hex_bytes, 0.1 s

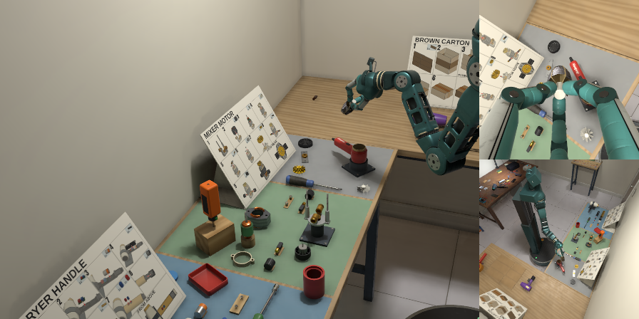R 331 854 1749, -34 75 57, 74 59 -32, 10, tips 0 -12 152, 12 7 152, -12 7 152. Base. Camera 1134, -4 52 85, 100 8 0

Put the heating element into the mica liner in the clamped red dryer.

7F97F87FE800800800FFF80080080080080080080080080074D8027B4
